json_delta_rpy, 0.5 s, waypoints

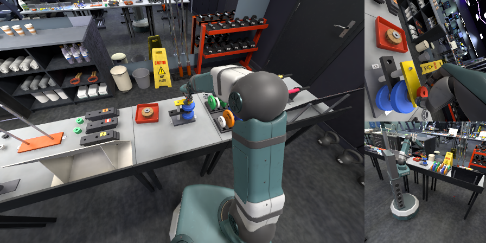R 619 267 980, 24 -21 -95, 65 76 0, 12, tips 16 28 124, 15 66 125, 7 43 70. Base. Head 11 53. Camera 13 187 1543, 60 12 -79, 19 -98 0

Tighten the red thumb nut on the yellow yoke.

{"arm": {"position": {"x": 1.1, "y": 0.0, "z": 0.6}, "rotation": {"roll": 2.8, "pitch": 3.3, "yaw": -4.9}, "grip": 0.00, "thumb": {"thumb_x": 2.7, "thumb_y": 27.3, "thumb_z": -10.7}, "index": {"index_x": 5.7, "index_y": -28.7, "index_z": -11.7}, "middle": {"middle_x": 0.1, "middle_y": 0.0, "middle_z": -5.4}}}
